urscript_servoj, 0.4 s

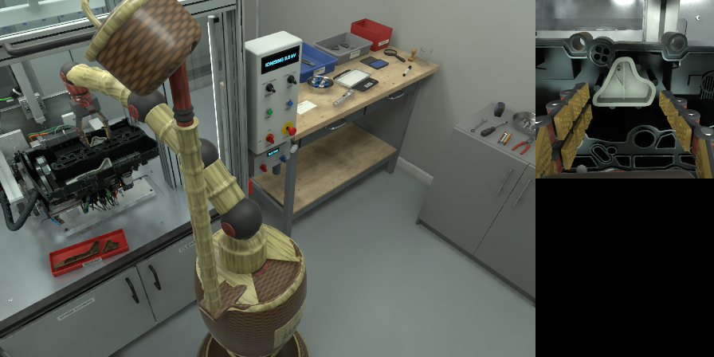R joints -3 45 8 46 0 84 11, 796 50 1048, -7 0 -100, -13 -99 1, 79. Torso joints 169. Base. Camera -534 553 1973, 48 -57 -67, -75 -66 2
servoj([-0.0603, 0.7876, 0.1456, 0.8011, 0.0087, 1.4692, 0.1876])
rq_move(103)
set_torso([0.169])
set_base([0.000, 0.000, 0.0000])

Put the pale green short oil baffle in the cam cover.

servoj([-0.0707, 0.6248, 0.1815, 0.9337, 0.0090, 1.4346, 0.1978])
rq_move(26)
set_base([0.000, 0.000, 0.0001])
